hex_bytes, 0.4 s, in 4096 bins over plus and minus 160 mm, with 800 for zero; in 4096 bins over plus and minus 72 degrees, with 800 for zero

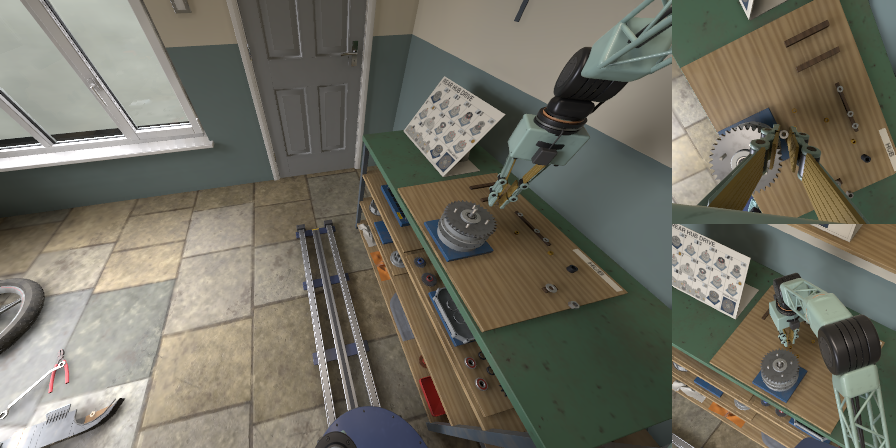R 511 491 508, 2 100 1, 93 -2 -36, 17. Camera 647, 0 77 64, 100 0 0

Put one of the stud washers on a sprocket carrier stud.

6AD57377180C807919EB6
